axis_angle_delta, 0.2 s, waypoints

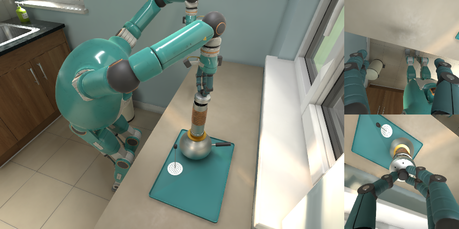R 541 -242 355, -1 1 -100, -34 94 1, 12, tips 0 -14 145, 12 16 147, -12 14 146. L 447 239 335, 0 0 -100, 0 -100 0, 126, tips 0 75 145, 12 -74 147, -12 -74 147. Base. Camera 516 -869 792, -11 74 -67, 99 15 0

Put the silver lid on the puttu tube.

right position: -0.3 -0.2 -1.5; rotation: 0.51 0.86 -0.02 0.9; gripper: 0.0; thumb: 0.0 1.0 -0.4; index: 0.0 -1.1 -0.4; middle: 0.0 -0.6 -0.2
left position: 0.0 0.0 0.0
base: 0.0 0.0 0.0
